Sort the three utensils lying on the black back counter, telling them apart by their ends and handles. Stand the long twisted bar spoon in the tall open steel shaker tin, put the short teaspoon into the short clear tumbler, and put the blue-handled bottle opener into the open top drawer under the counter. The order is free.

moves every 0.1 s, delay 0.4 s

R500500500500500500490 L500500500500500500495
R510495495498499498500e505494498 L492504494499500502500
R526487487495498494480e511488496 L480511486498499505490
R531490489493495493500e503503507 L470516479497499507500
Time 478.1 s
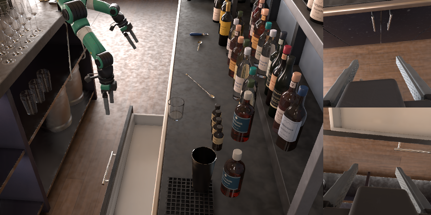C537 R447731548500600500492500400080e416627578 L468730710548588496491500400080e382652718

R521503502494493494500e490523521 L466517476496499508500
R508517516495491495500e483532528 L465516477496499508500
R501525527495489496490 L462517475496499509495
R499530537494485495500 L456519471495499510500
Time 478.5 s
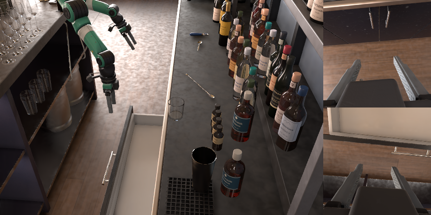C537 R455728544506600494495495400060e418625578 L461734705543590494493497400070e381652718

R495532549495482496490 L452519470495499511495
R491530556495480497500 L453516472496499512500
R490523558496479498500 L464511478497499510500
R487519560497478498500 L480506488
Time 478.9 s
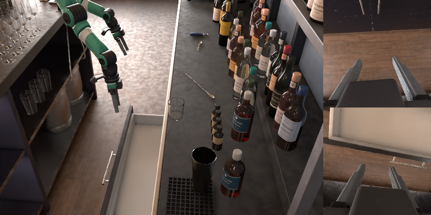C537 R456735553511599490507489401050e412636589 L449740697534593491494493400065e377652720

R484515561498478499500 L492502495
R482512562499478499500 L498500499499500501500
R481508561499478500500
R480506560500477500500
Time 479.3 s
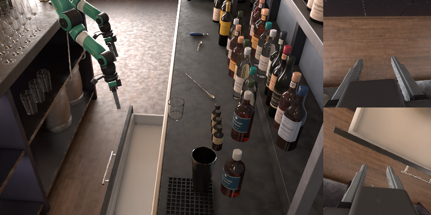C537 R452745576517598488534483408040e401647604 L435744690523597488497489401060e376652722

R479504559500477499500
R478502557501477499500
R477499556501478498500
R477497554502478498500
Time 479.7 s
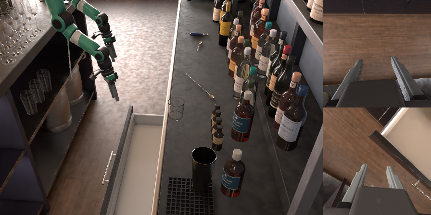C537 R446748595520598491555481419040e387651615 L435744689523597488497488401060e376652722

R476496553502478498500
R476495551502477499500
R476494547502479500500
R478493541503481501500
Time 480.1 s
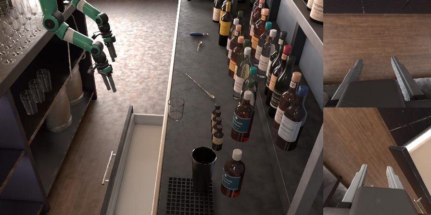C537 R438748615523597497575480437040e375652618 L435744689523597488497488401060e376652722

R484494530503486501500
R491497517502492500500
R497499507501497500500
hold
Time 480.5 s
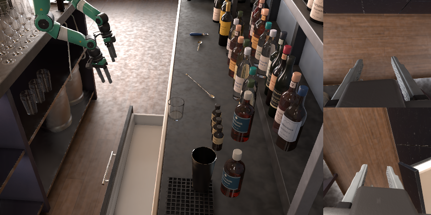C537 R430746631524597504589480458040e367652616 L435744689523597488497488401060e376652722

hold
hold
R500498500 L500498500
R500493500e500492500 L500492500e501492500
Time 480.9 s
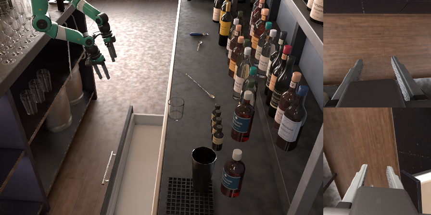C537 R428745636523597508591481464040e365652614 L435744689523597488497488401060e376652722

R500487500e500486500 L500486500e501486499
R501485500e501483500 L500485500e502483499
R500490500 L501490500
L500496500
hold
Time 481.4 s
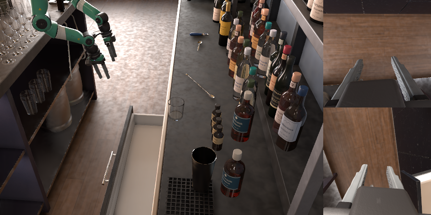C537 R427743636523597508591481464040e365649614 L435742689523597488497488401060e376650722

hold
hold
hold
B502502500
B507505501
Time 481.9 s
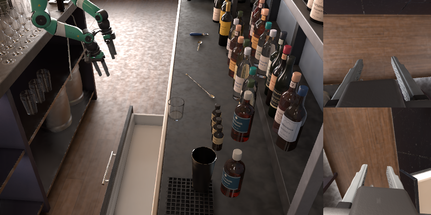C537 R427740636523597508591481464040e365647614 L435739689523597488497488401060e376647722

B512509502
B517514503
B523518503
B528521504
B532525505
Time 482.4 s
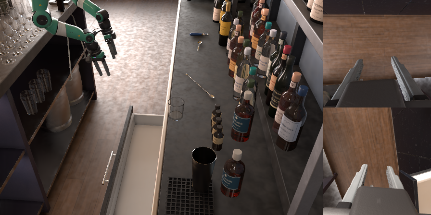C537 R430740637523597508592481464040e368647616 L438739691523597488497488401060e379647724

B536529505
R501500501 B540532505
B544534506
B548537507
